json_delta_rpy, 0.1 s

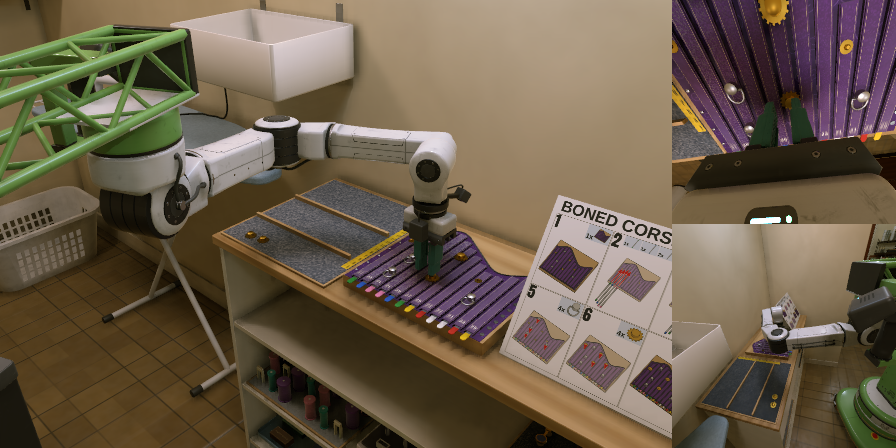R 684 -371 70, 0 0 -100, -37 -93 0, 22. Base. Camera -361 -617 752, 81 34 -48, 38 -93 -3

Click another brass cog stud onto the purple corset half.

{"arm": {"position": {"x": 2.4, "y": 23.1, "z": 0.6}, "grip": 0.36}}
